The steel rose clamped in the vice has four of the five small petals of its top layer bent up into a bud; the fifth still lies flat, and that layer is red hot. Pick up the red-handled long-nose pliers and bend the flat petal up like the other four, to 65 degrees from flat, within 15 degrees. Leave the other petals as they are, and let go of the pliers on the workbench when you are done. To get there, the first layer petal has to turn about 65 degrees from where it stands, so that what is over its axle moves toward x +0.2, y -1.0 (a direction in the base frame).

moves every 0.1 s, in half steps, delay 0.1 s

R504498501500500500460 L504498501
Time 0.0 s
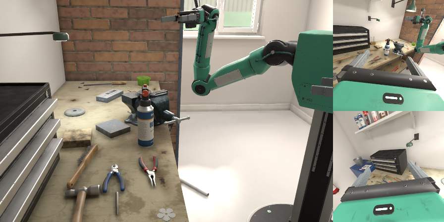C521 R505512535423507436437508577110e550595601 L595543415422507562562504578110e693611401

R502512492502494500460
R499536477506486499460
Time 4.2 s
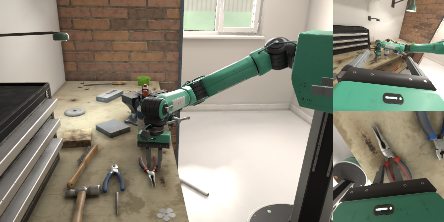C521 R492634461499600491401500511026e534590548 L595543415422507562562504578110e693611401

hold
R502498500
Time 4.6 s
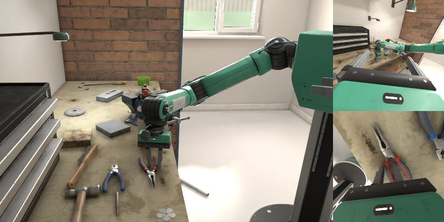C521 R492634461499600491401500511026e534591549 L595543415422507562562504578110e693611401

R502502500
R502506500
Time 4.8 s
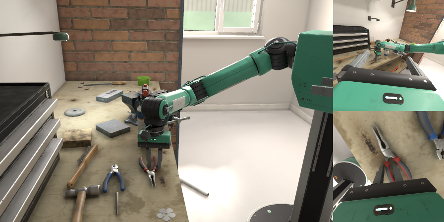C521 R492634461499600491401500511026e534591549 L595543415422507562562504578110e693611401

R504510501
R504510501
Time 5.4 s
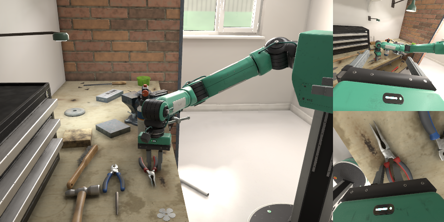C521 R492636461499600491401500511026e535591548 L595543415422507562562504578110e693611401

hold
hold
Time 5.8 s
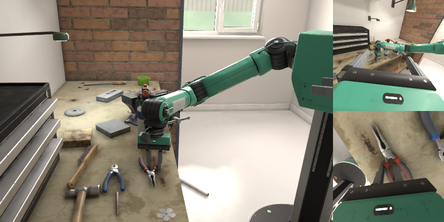C521 R492636461499600491401500511026e535591548 L595543415422507562562504578110e693611401

R502496500
hold
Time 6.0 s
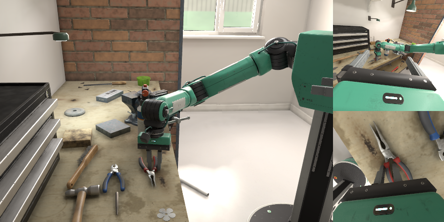C521 R492636461499600491401500511014e535591548 L595543415422507562562504578110e693611401

hold
hold
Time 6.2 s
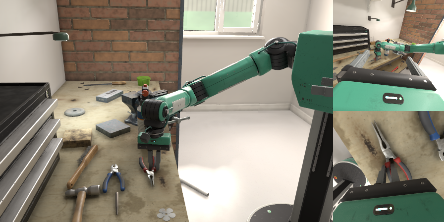C521 R492636461499600491401500511014e535591548 L595543415422507562562503578110e693611401

hold
hold
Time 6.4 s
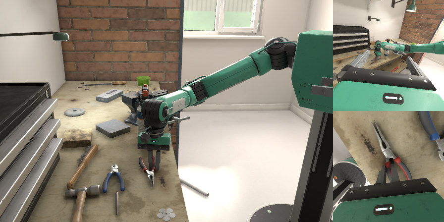C521 R492636461499600491401500511014e535591548 L595543415422507562562503578110e693611401

hold
R504494501
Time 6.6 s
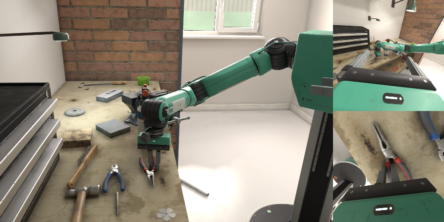C521 R492636461499600491401500511014e535591548 L595543415422507562562504578110e693611401

R506492501
hold
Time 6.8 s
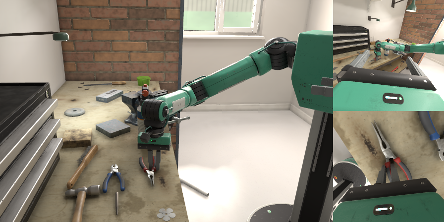C521 R492636461499600491401500511014e535591548 L595543415422507562562504578110e693611401

hold
hold
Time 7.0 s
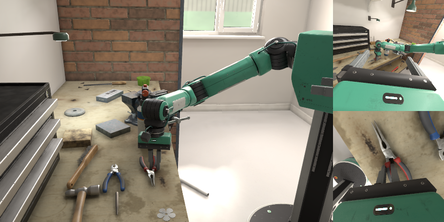C521 R492635461499600491401500511014e535591549 L595543415422507562562504578110e693611401

R502468500
R506440501498502500500
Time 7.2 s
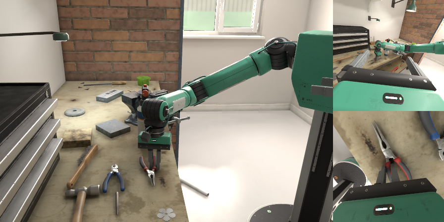C521 R492635461500600491401501511014e535591549 L595543415422507562562504578110e693611401

R520420509490510498500
R537422515484522496500
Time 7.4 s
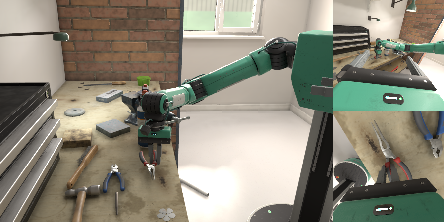C521 R493628461500599490401501513014e534589549 L595543415422507562562503578110e693611401

R546436521479528493500
R548454522478530490500
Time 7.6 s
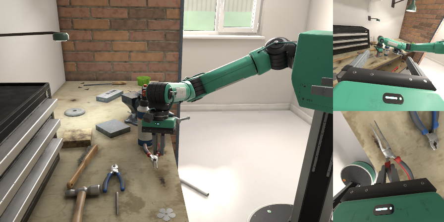C521 R497620463500599483402504522014e533588554 L595543415422507562562504578110e693611401

R545466525478530490500
R541468524478528489500e516518560
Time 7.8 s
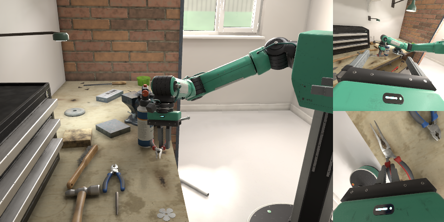C521 R502616465501597475406509531014e534589561 L595543415422507562562504578110e693611401

R539468528476528488500
R538468530476528488500
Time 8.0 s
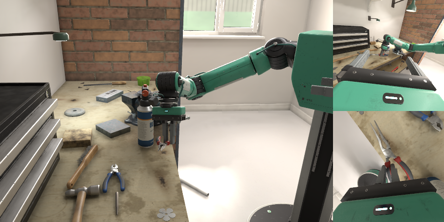C521 R506613468503594466410517540014e535591568 L595543415422507562562504578110e693611401

R536470531477528486500
R533470533477528486500
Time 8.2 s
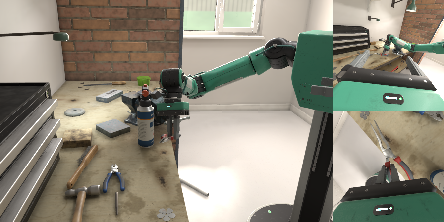C521 R510610471503591458415524547014e537592575 L595543415422507562562504578110e693611401

R529472534477526486500
R527472533477526486500
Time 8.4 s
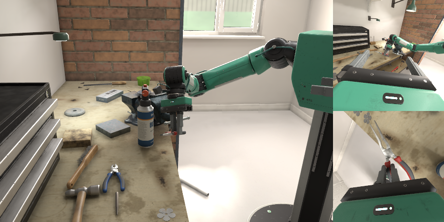C521 R513607475503586450422533553014e540592583 L595543415422507562562504578110e693611401

R525472535477526484500
R522472536475524484500
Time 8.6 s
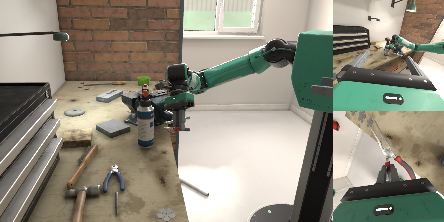C521 R515605478502582442429542557014e542591591 L595543415422507562562504578110e693611401

R520472538475524484500e540506563
R519474540477524484500e547518554
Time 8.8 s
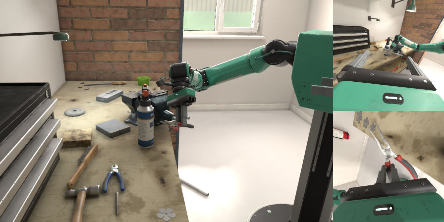C521 R517602482502576435437552558014e546590599 L595543415422507562562504578110e693611401

R517476539478524482500e552530548
R515474539475524484500
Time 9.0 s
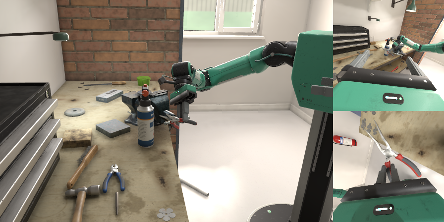C521 R519599486500570429446560559014e551592605 L595543415422507562562504578110e693611401

R513474538475524484500
R511474540475524484500
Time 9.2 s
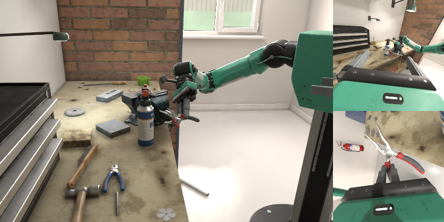C521 R520597490498563422456569557014e557596610 L595543415422507562562503578110e693611401

R509474541476524482500
R509476541476524482500
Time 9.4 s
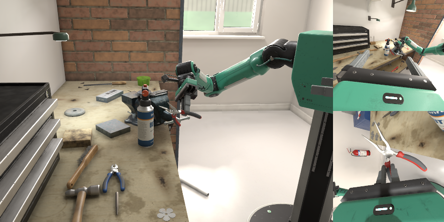C521 R521594495495556417465577554014e565601612 L595543415422507562562504578110e693611401

R507476541475522484500
R504476542475522484500
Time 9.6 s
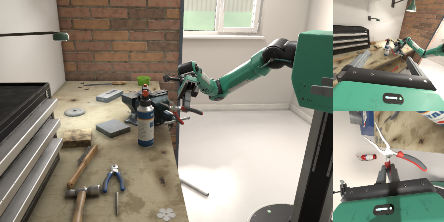C521 R521592499491549413476583550014e572607614 L595543415422507562562504578110e693611401

R502476542476524482500
R500474541476524482500
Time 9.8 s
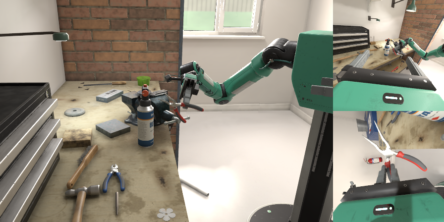C521 R521590503487542410485589543014e579612614 L595543415422507562562504578110e693611401

R498474541476522482500
R498476543476522482500
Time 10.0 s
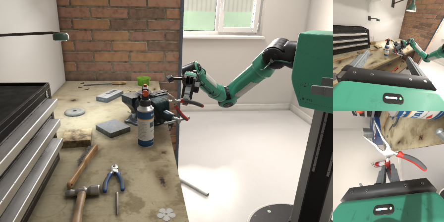C521 R521587508481535408495593536014e586616614 L595543415422507562562504578110e693611401

R496476542475524484500
R494474542475524484500
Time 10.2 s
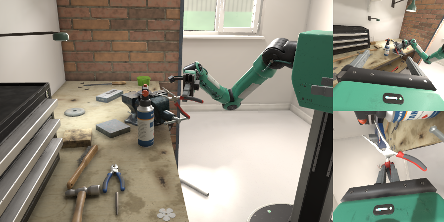C521 R520585512476528407504596528014e592620613 L595543415422507562562504578110e693611401

R493474539476524482500
R490474541476524482500
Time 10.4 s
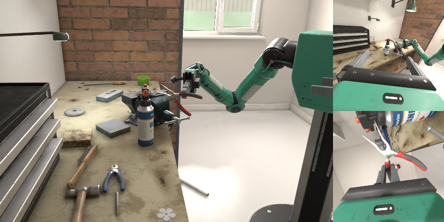C521 R519582517469521407512598518014e598623612 L595543415422507562562504578110e693611401

R488474540478524482500
R486474540478524482500
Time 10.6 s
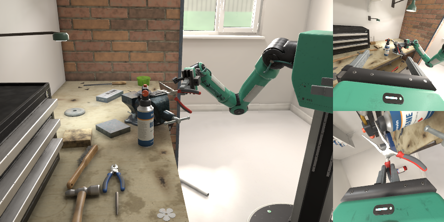C521 R518580521462516409521597508014e602626611 L595543415422507562562504578110e693611401

R484474539476524482500
R480474538475524484500
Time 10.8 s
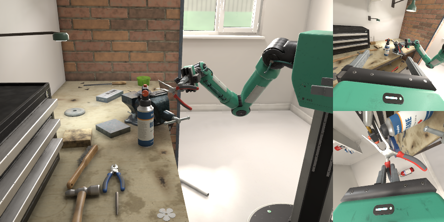C521 R516578525455511411528596498014e605627609 L595543415422507562562504578110e693611401

R476480539479524485500
R472488540483520486500
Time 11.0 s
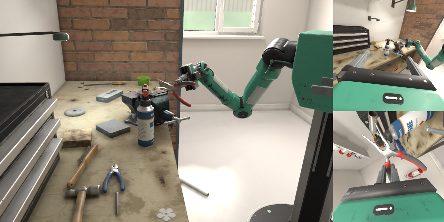C521 R514575529449506415533594487014e608629607 L595543415422507562562504578110e693611401

R469502534488512491500
R472512524495506497500
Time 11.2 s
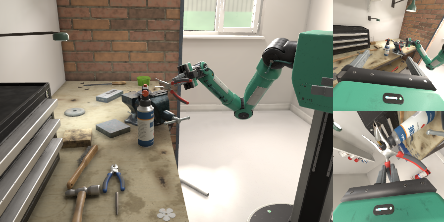C521 R510575533443505418537591480014e609630606 L595543415422507562562504578110e693611401

R483510512
hold
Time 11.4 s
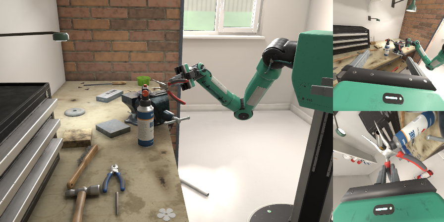C521 R507577535442504419537590478014e609631605 L595543415422507562562504578110e693611401

hold
hold
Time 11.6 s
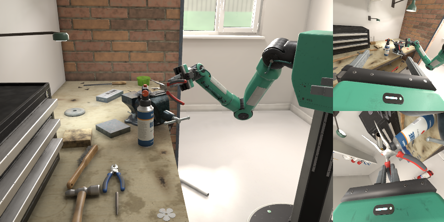C521 R506577536442504419537590478014e608631605 L595543415422507562562504578110e693611401

hold
hold
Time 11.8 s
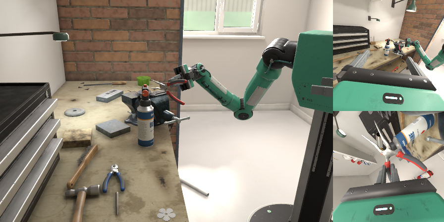C521 R507577536442504419537590478014e608631605 L595543415422507562562504578110e693611401

R504498499
hold
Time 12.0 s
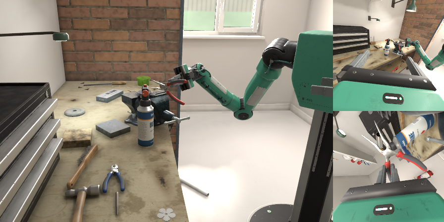C521 R506577536442504419537590478014e608631605 L595543415422507562562504578110e693611401

hold
hold
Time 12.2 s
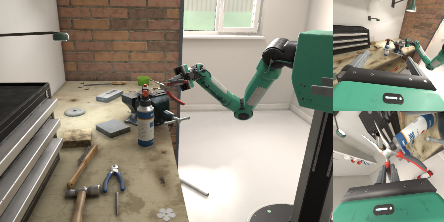C521 R507577535442504419537590478014e608631605 L595543415422507562562504578110e693611401

R505506495496500501500
R506514493493498502500
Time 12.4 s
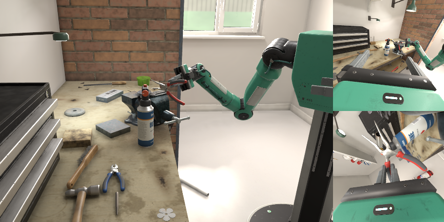C521 R507577535442504419537590478014e608631605 L595543415422507562562504578110e693611401

R503516495
R500514500
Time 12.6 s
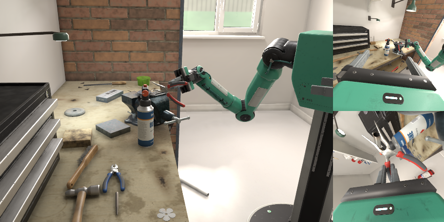C521 R507579534443501418536590476014e610632603 L595543415422507562562504578110e693611401

R500510502
R499506504
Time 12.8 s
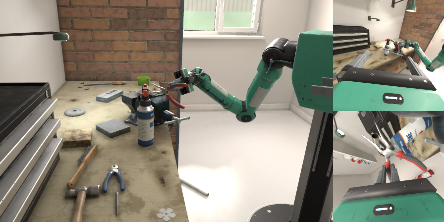C521 R507581534443501418536590476014e611633602 L595543415422507562562503578110e693611401

R497502503
R494500507
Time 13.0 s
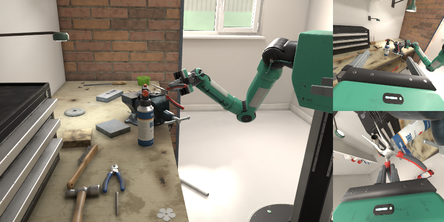C521 R506581535443501418536590476014e611633602 L595543415422507562562504578110e693611401

R492498508
R489498512
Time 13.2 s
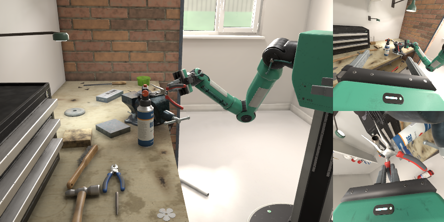C521 R505581535443501418536590476014e611633602 L595543415422507562562504578110e693611401

R489498512
R487500513
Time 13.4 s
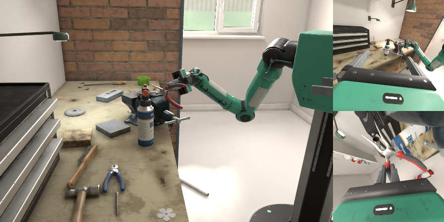C521 R505581536444501417537590476014e610633602 L595543415422507562562504578110e693611401

R486502515
R484504515
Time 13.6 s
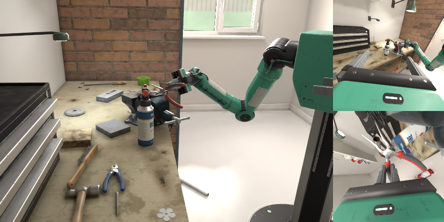C521 R504581536444501417537590476014e609632603 L596543414422507562562504578110e693611401

hold
L497498503
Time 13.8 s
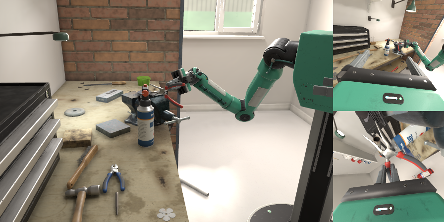C521 R504581536445501417537590476014e609632603 L596543414422507562562504578110e693611401

R487506513
hold
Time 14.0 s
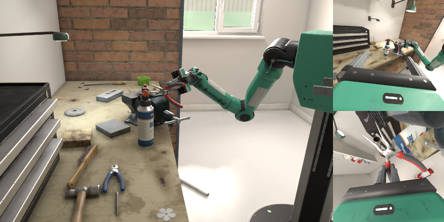C521 R504581536445501417537590476014e609632603 L596543414422507562562504578110e693611401

R486504515500506498500
R482498516496506491500
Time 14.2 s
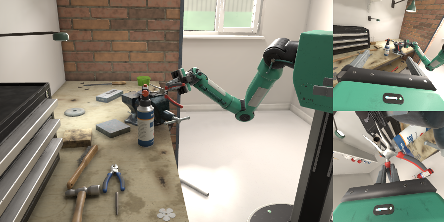C521 R504581536445501417537590476014e609632603 L596543414422507562562504578110e693611401

R477492519492506484500
R472486522487506476500
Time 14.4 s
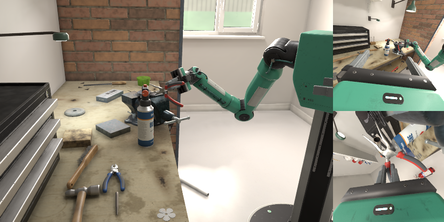C521 R504580536445501417541588474014e608632603 L596543414422507562562504578110e693611401

R470484524485506470500
R467484525483506467500 L494500507
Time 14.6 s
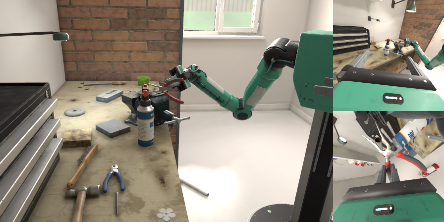C521 R503577537445502416549582470014e606631604 L596543414422507562562504578110e693611401

R465486525483506467500
R467490525485506470500
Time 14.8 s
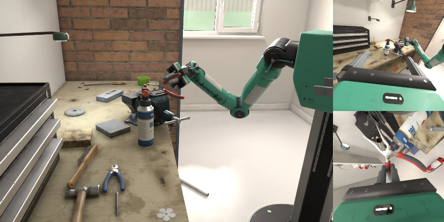C521 R501574538446503416558574465014e603629606 L596543414422507562562504578110e693611401

R470496522490506475500
R483510512500506492500
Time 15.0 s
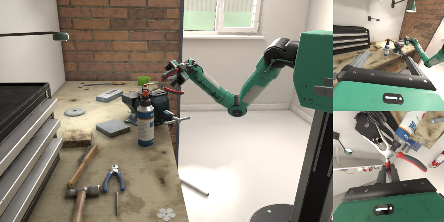C521 R499572540446503416565566461014e600627607 L596543414422507562562504578110e693611401

R495522505510506509500
R504530499517506523500
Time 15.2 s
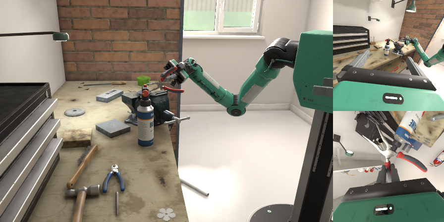C521 R499572539446504416564566461014e598627607 L596543414422507562562504578110e693611401

R507534498520504529500
R506536499521504532500
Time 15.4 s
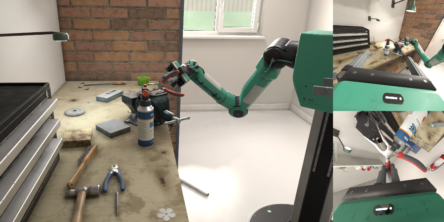C521 R501574538444503417557574464014e601628606 L596543414422507562562504578110e693611401

R503536503521504532500
R497534505520504529500
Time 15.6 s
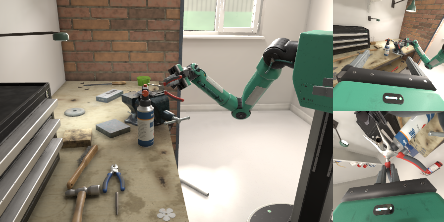C521 R502577537444502417548583470014e605630605 L596543414422507562562504578110e693611401

R492530508517504525500 L497498505
R487522513511504515500
